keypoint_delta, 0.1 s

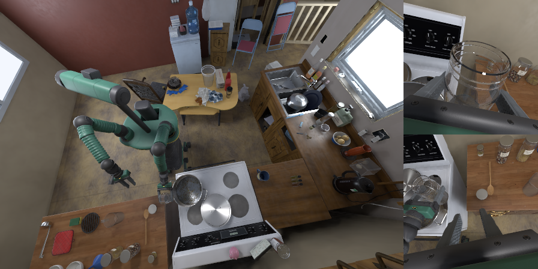R -615 1064 50, 20 88 -44, -93 3 -37, 40. L -386 1245 -65, 6 42 -90, -100 0 -7, 91. Base. Camera 1528, -6 92 39, 100 7 0

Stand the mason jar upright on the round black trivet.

R501499502500500500500500500 L501499502511499500491499499 B516443475
